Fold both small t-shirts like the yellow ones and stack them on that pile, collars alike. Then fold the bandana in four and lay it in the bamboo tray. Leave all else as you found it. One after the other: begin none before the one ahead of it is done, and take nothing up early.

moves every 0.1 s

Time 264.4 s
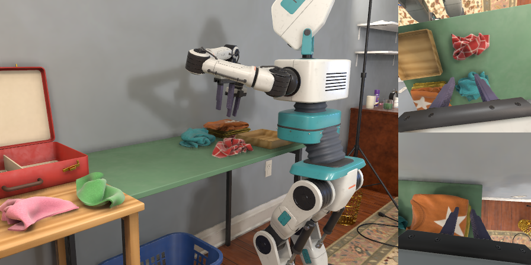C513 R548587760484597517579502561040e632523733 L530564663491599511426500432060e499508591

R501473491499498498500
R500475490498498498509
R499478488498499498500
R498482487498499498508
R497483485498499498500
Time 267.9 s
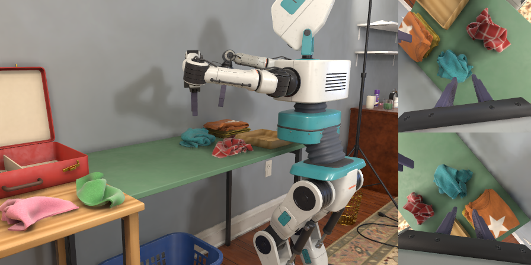C513 R529568709484598489506512599047e613516720 L494569659502597525514525404045e498517568

R495508495499486503493e499505500 L486505506503482496500
R494509495498486503500 L488506507504483496500
R493508494498486503500 L489506509504483495500
R493508494499487504500 L490507510502484494500
R493509494500489505497 L491507512501485494500
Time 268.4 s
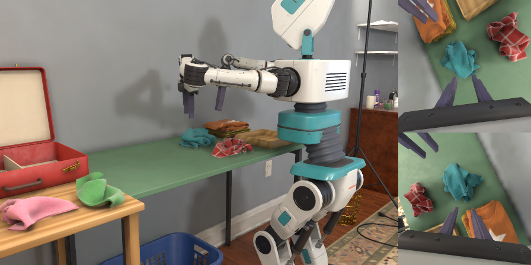C513 R526572707482597483482514597040e612519720 L489572663502595531544527414045e498519569

R493510494501490505500 L492508513500485493500
R493510494501490505500 L493509513500485493497
R491511494501489505500 L493510514500485493500
R491511494500489505497 L495512515500485493500
R490511493500490505500 L496513516500485493500
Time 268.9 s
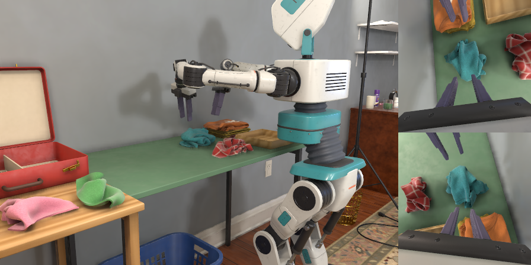C513 R521578703476595479459510591034e611524720 L485578672507595532572517432042e497520577

R490512493501490505500 L497513517500485494500
R489513493501489505500 L498514518500485494500
R489513493500489505497 L498514519501485493500
R489514493500489505500 L499515520501485493500
R488514493501489505500 L501516522500485493500
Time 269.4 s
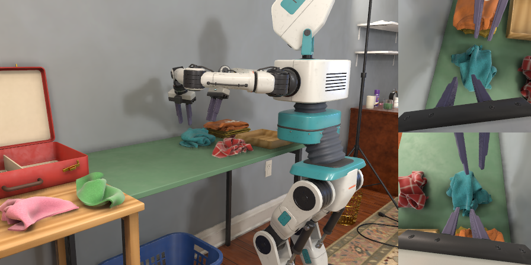C513 R515585699472593475441504580031e609529717 L484586682510593534590506456042e496524585

R488514493501490505500 L503516523500485493500
R488513494501491504500 L503515522500486494500
R492508496500494503500 L502509513500492497500
L500503504501497499500
hold
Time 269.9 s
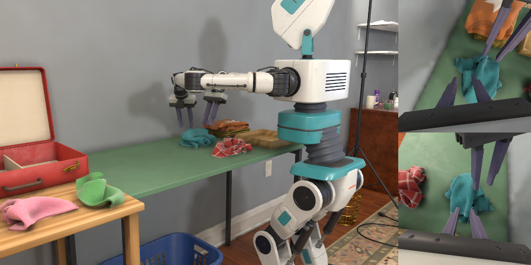C513 R511590697470591472432500573031e606532714 L485591689512593536596499471042e497526593

L500499500
R500500500
hold
R499504499 L500503501
R498510498 L501510504
R497515497 L501515505500501501500
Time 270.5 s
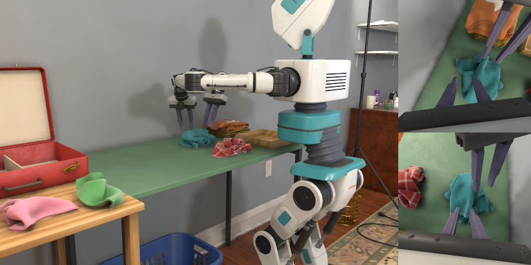C513 R510592696470591472432500573031e605533714 L485594691512593536596499471042e497527593

R496517497 L500515505
R496517497501500500503 L500514506500500500497
R496516496 L501515506500500500500
R497512497 L501512504
R499506499
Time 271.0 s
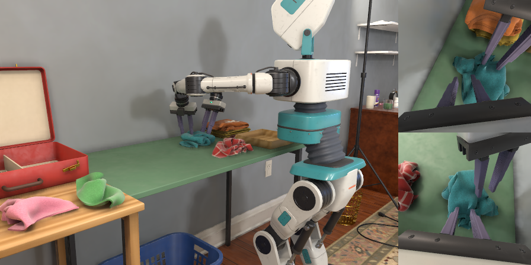C513 R508600695470592473432500573034e603537711 L485601693511593536596500470039e498531597

hold
hold
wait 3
R499499500500500500492 L500500500500500500494
hold
R500500500
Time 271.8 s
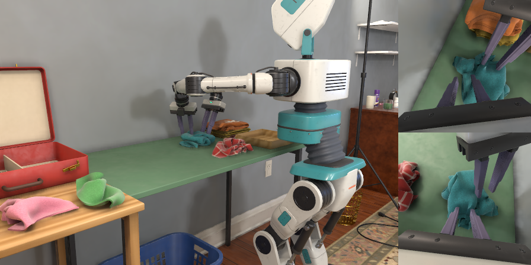C513 R508600695470592473432500573034e603537710 L485600693511593536596500470039e498531597

hold
hold
hold
R500500500500500500496 L501501500500500500493
Le500496500
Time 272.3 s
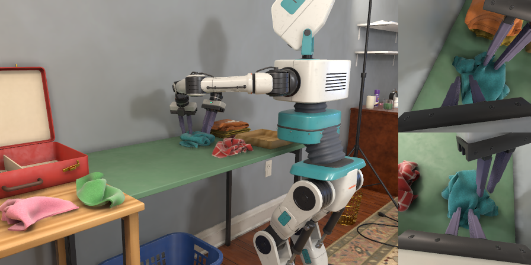C513 R508600695470592473432500573022e603537710 L485601693511593536596500470026e498531597

R499500500
hold
L500500500
hold
R500500501500500500493 L500499500500500500493
L500500500
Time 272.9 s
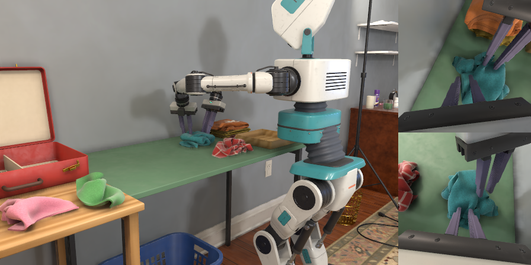C513 R508600695470592473432500573022e603537710 L486600693511593536596500470026e498530597

hold
hold
L501500500
hold
R500500500500500500495 L500500500500500501492
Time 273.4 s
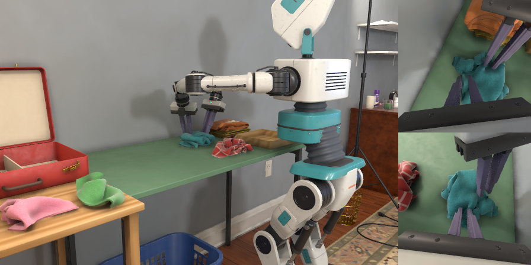C513 R508600695470592473432500573015e603537710 L486600693511593536596500470019e498530597

hold
hold
L500500500
R500500501500500500497 L500500500500500499496
L501500500
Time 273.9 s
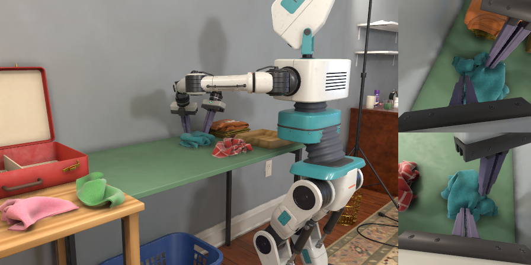C513 R508600695470592473432500573004e603537710 L486600693511593536596501470006e498530597

hold
R499500500
R499500500500500500495 L500500499500500501495
hold
L500500500500500500500
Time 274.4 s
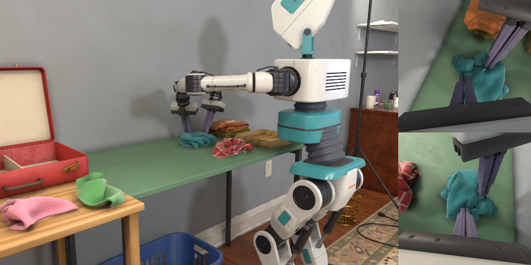C513 R508600695470592473432500573002e603537710 L486600693510593536595501470004e498529596

hold
hold
hold
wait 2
R502492501 L498494497
R504484501 L496488494
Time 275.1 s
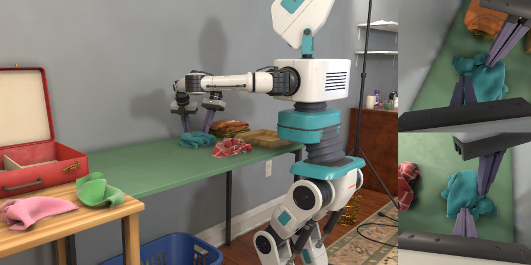C513 R508598696470592473432500573002e603536710 L485599692511593536596500470004e498529596

R505481500 L495484493
R506482500 L495485493
R506482501 L495486494
R505481500 L495485494
R505482500 L495485493
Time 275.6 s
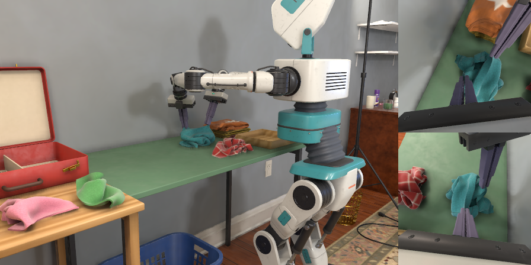C513 R511588696470591473432500573002e606532714 L483590688511593536595500470004e497526593

R505482500 L495486493
R505482501499500500500 L495485494
R505482501 L495485493
R505481501 L495486493
R505483500 L495487494
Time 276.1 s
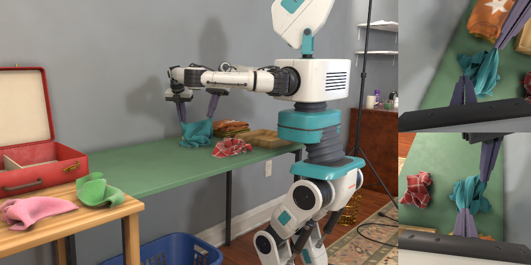C513 R514578696470591472432500573002e608527717 L480583685511593536595500470004e497523589

R503490500 L497492497
L499497499
R500500500
L500500500
hold
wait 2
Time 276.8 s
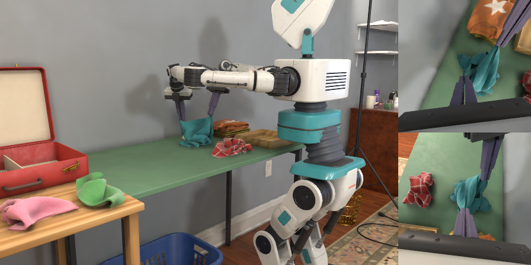C513 R514576696470591472432500573002e609526718 L480581684511593536595500470004e497522589

R500491499501500502500 L498491494501501500500
R500482498501501503500 L496481488502503501500
R500478497502501504500 L495475486503503501500
R500478497502501504500 L495476487503503501500
R501478498501501504500 L496476488503503501500
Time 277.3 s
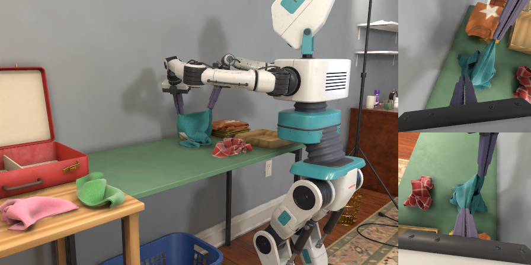C513 R514566695464590475433494574002e611522720 L477571678511591540594503466004e497520583

R501478497501500504500 L496475487503504502500
R501477498501500504500 L497475487503504502500
R501476498501501504500 L497474487503503501500
R502475498502501505500 L497473487503503501500
R502476498502501504500 L497473488503503501500
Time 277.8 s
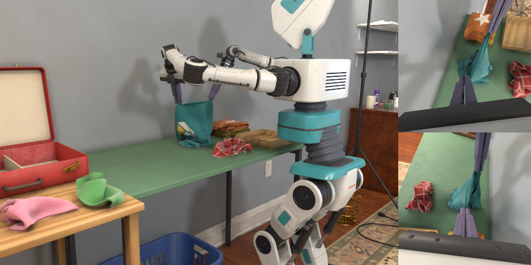C513 R515553694456587478435486575002e615517722 L476556671511589545592508461004e497517575

R502475498502501504500 L498472488504503502500
R502474498503501504500 L498472487504503502500
R502473498503501504500 L498470487504503502500e504491487
R502472499503501503500 L499470488504503502500
R503472499503501503500 L499469488504504503500
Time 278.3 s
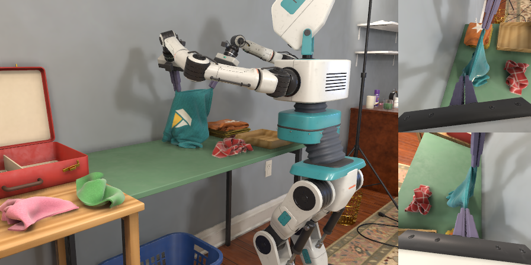C513 R516539692449584483438478575002e617510722 L475540665511585551589515456004e499513569

R503471499503501504500 L499468487504504503500
R503471499503502504500 L499468487504503503500
R503472500502502503500 L499470488504502502500
R502483500502501501500 L498481492
L498494496500501501500
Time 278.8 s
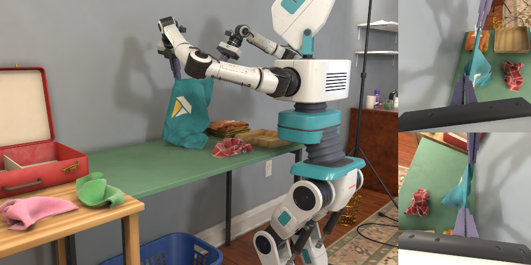C513 R517526691444582487441471575002e619503721 L476526659511582557586520453004e500510566

L498500499
hold
hold
hold
hold
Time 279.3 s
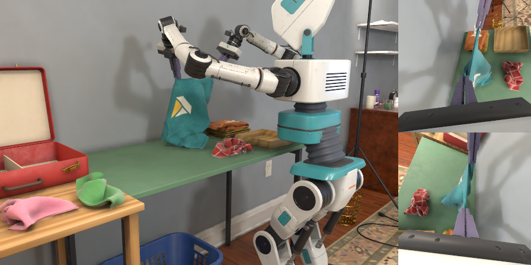C513 R517526691444582487441471575002e619503721 L476526660511582556586521453004e500510566

hold
hold
hold
hold
hold
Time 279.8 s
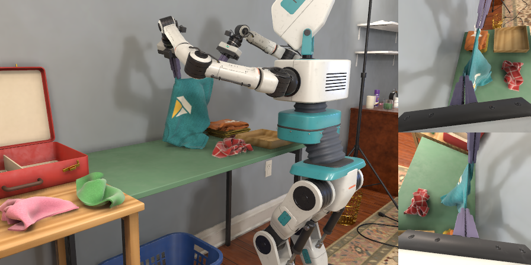C513 R517526691444582487441471575002e619503721 L476526660511582556586521453004e500510566

hold
hold
hold
hold
hold
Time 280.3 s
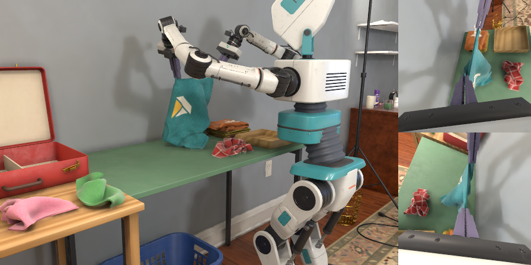C513 R517526691444582487441471575002e619503721 L476526660511582556586521453004e500510566

hold
hold
hold
hold
hold
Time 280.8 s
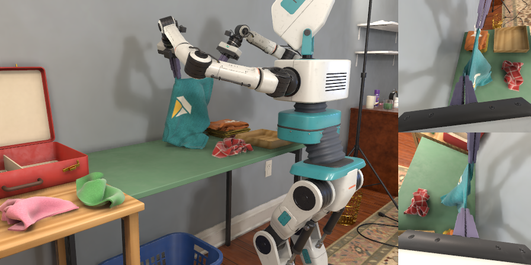C513 R517526691444582487441471575002e619503721 L476526660511582556586521453004e500510566

hold
hold
hold
hold
R501499502500500500500 L498499498
R498490499500500502500 L496489496501500500500
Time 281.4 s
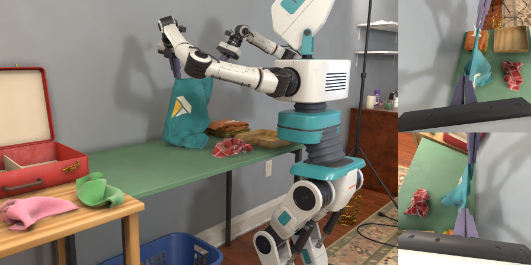C513 R516525691443581486441471575002e619503721 L476525659512582557586521453004e500510566

R495481495500501503500 L494477495503501499500
R494476493500501504500 L494473494503501499500
R494476492499500505500 L496474494503501499500
R495475492499500505500 L498476496503502498500
R495474492499501505500 L499479496503502498500
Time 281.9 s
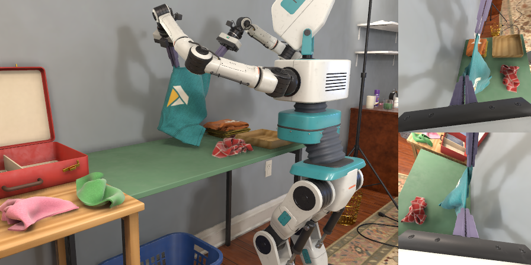C513 R513513687437576485443468576002e618498718 L474512657516578561585521452004e500506569

R495474491499501505500 L501482496503502499500
R496472491499500505500 L503484497504501499500
R498469489500500506500 L508487497504501498500
R500467486501501506500 L514489496505502497500
R502466484501501506500 L521490496506502497500
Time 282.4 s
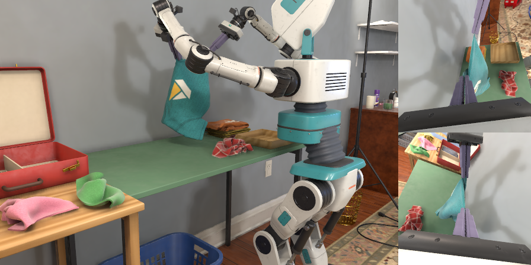C513 R512496680429569486448462577002e618492714 L479504655521571567584521451004e501505568

R503466483501501507500 L526492497506502497500
R503470486501501507500 L525493501505503497500e503505485
R503476490500501507500 L522496504505503497500
R501484495 L516502506
R500490499 L511509508
